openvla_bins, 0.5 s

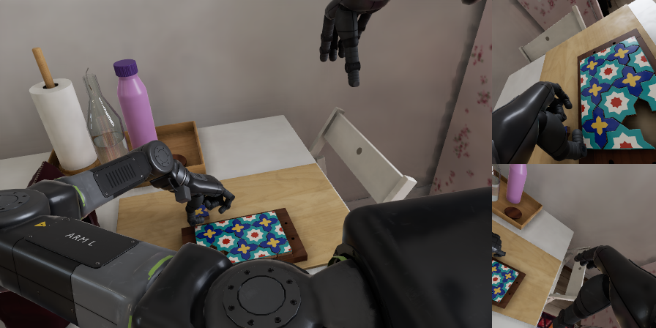R 151 -159 585, 6 82 57, -15 -56 82, 96, tips 15 -12 123, 21 106 124, 4 106 125, -13 107 122, -28 104 102. L -80 126 842, 6 83 56, -83 36 -43, 23, tips 16 -21 107, 17 -74 107, 6 -43 74, -10 -40 66, -22 -39 59. Base. Camera 621, -6 -82 -57

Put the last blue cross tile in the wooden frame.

128 128 128 128 128 128 255 128 128 128 128 128 128 128 128 128 128 128 128 128 128 128 103 120 161 132 168 153 61 128 128 128 128 128 128 128 128 128 128 128 128 128 128 128 128 128 128
